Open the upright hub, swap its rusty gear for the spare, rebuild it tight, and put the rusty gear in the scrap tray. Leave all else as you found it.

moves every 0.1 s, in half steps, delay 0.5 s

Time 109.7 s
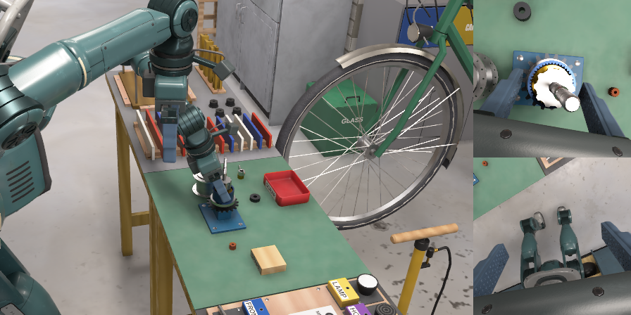C531 R478625465500600500503500400110e430583409 L504704549542590509521500402067e438635603

L507472577494500528500
L507488588494500528497
L508504592494500528500
L508518589494500528500
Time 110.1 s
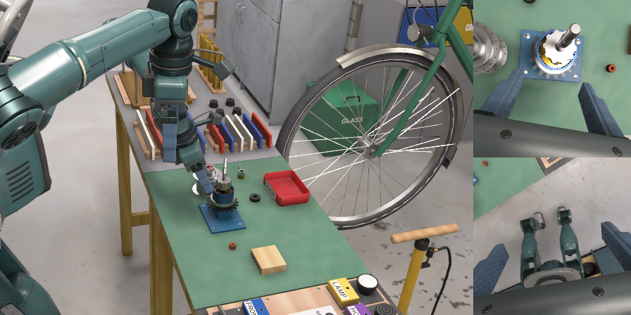C531 R477625465500600500503500400110e430584409 L494698547541591509521500402066e433632606

L506536567494500525500
L502550540497500520500
L501546518500500511500e513506493
L501534504500500506497
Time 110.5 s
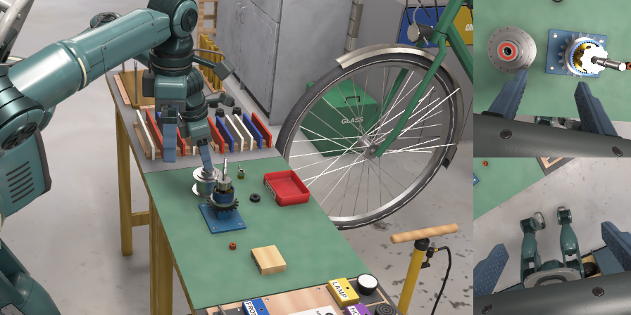C531 R478625465500600500503500400110e430584409 L493691562522598504521499402057e426632611

L500516500
hold
L500500500
hold
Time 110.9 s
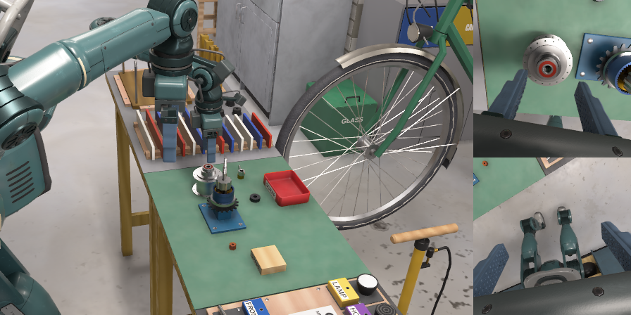C531 R478625465500600500503500400110e430584409 L494698577503600499521499402057e426636612

hold
hold
L500508500
L500516500
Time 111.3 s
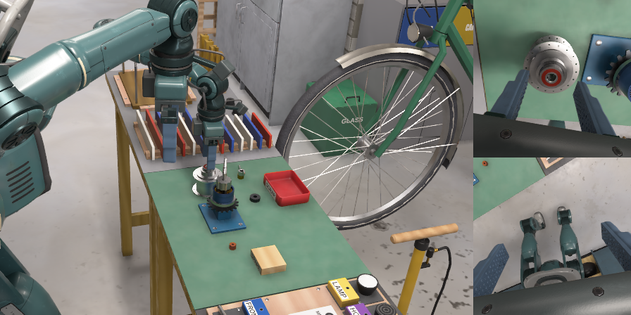C531 R478625465500600500503500400110e430584409 L494702577500600499521499402054e427636611

L499526501
L500530503
L500526500
L500520500
L500512500
hold
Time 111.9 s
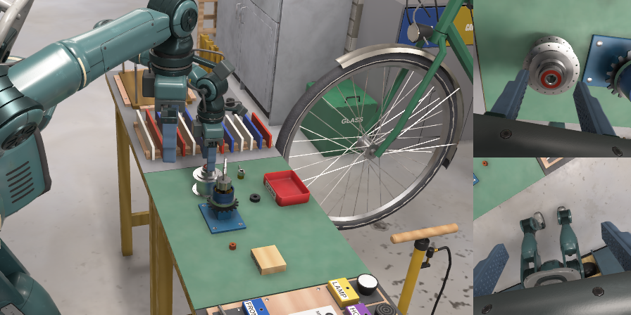C531 R477625465500600500503500400110e430584409 L494704577500600499521499402054e427636611

hold
L500498500500500500475
hold
L500500500
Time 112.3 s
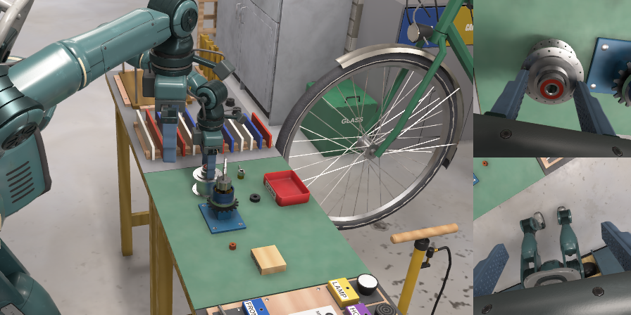C531 R478625465500600500503500400110e430584409 L494710578500600499521499402054e428638611

hold
hold
hold
hold
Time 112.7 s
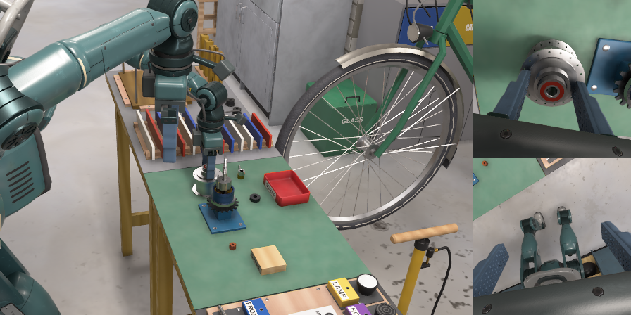C531 R478625465500600500503500400110e430584409 L494710578500600499521499402046e428639611

hold
L500486500
L500468500
L501442499
L500420500
L501402499
L501394499
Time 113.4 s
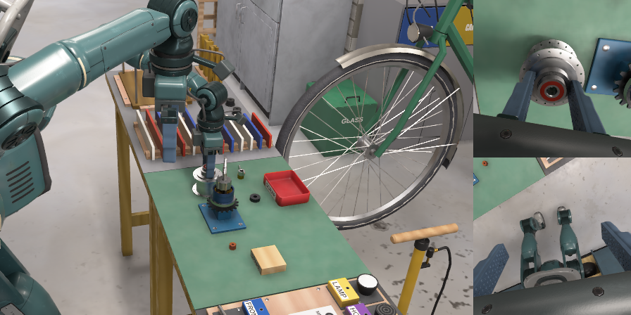C531 R478625465500600500503500400110e430584409 L494710578500600499521499402039e428639611

L503392494e497458491
L506392489
L511400471501500499500
L518412449
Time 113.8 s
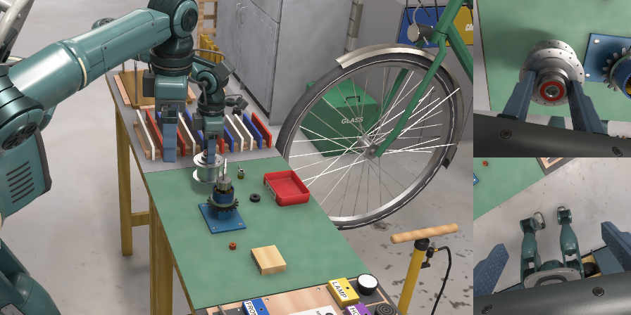C531 R478625465500600500503500400110e430584409 L494696578500600499521499402039e427635611

L527434427
L532458412
L530480410
L526500423e539484451
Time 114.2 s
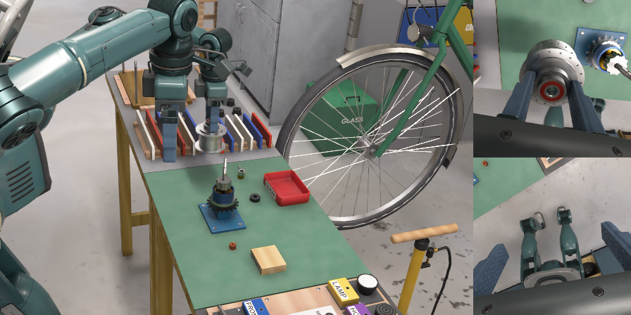C531 R478625465500600500503500400110e430584409 L494673576500600499521499402039e427627609

L518526447
L509550472
L503570489
L500572497
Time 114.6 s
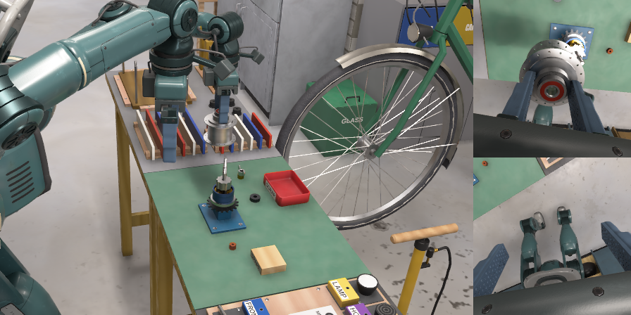C531 R478625465500600500503500400110e430584409 L500660559500600499521499402039e436620599

L499560501
L499538501
L499516501
hold
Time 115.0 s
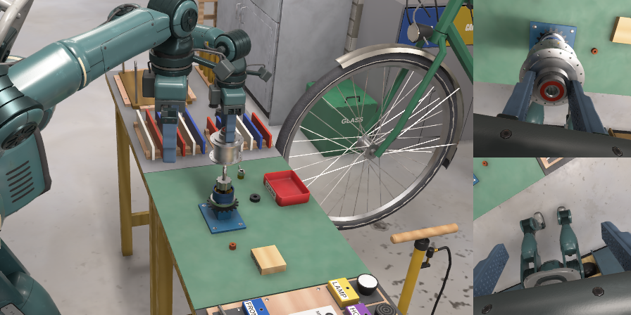C531 R478625465500600500503500400110e430583409 L504668549501600499521499402039e442620592

L500498500
hold
L500500500
L500508500
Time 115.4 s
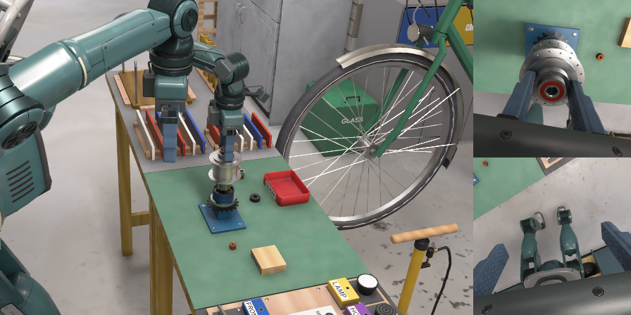C531 R478625465500600500503500400110e430583409 L504680549501600499521499402039e443625594

L500520500
L500528500
L501532499
L500540500
L500544500
L500536500
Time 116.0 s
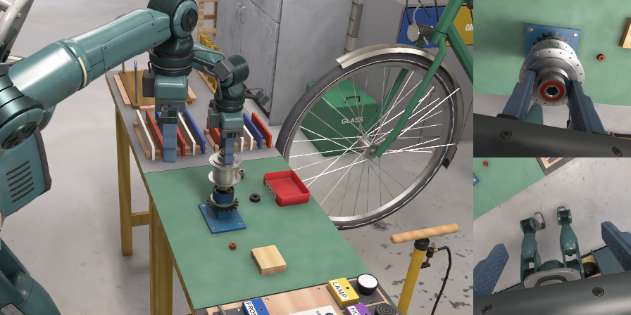C531 R478625465500600500503500400110e430583409 L504681549501600499521499402039e443626594

L500524500
L500510500
hold
hold
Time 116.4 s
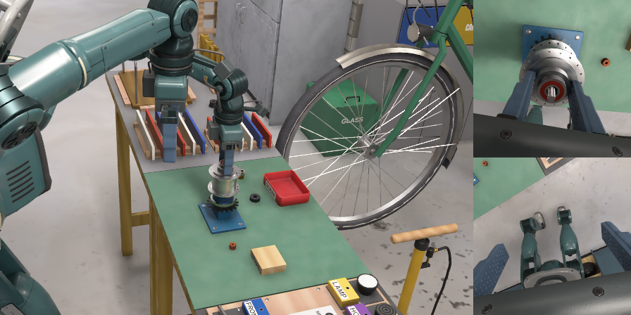C531 R478625465500600500503500400110e430583409 L504690549501600500521500402040e444629595

L500502500500500500515
hold
hold
hold
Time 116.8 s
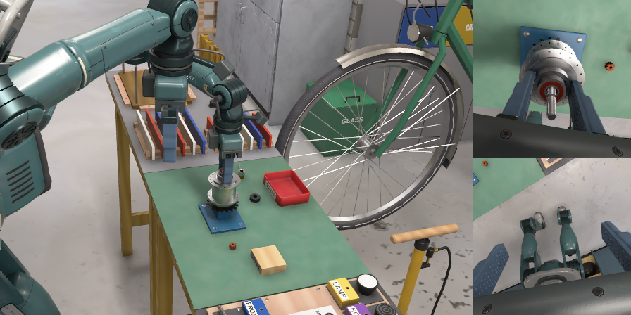C531 R477625465500600500503500400110e430583409 L504694549501600499521499402039e444632595

L499498499
L499486499e500490497
L500470500e497480497
L500446500
L500432503
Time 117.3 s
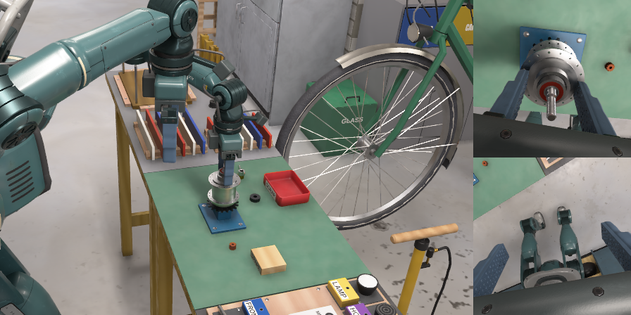C531 R478625465500600500503500400110e430583409 L504695549501600499521499402054e444632595

L508438509500494500500
L519460517500486500497
L536498532500478500500
L549532545500470500497
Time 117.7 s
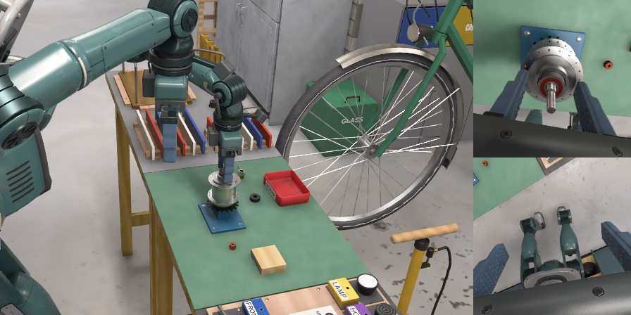C531 R478625465500600500503500400110e430583409 L504691549501600499521499402054e444630595

L554554551500466500500
L554560551500464500497
L547564546500462500500
L543568539501462499500
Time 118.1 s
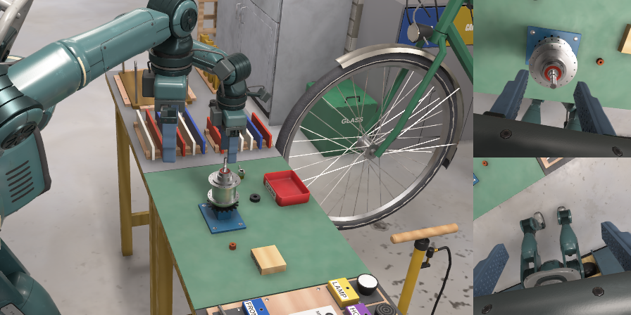C531 R477625465500600500503500400110e430583409 L506679551501600499526499403052e443625594

L535574530501462499500
L526578525500462500496
L515580516500466500500
L507578507501472499500
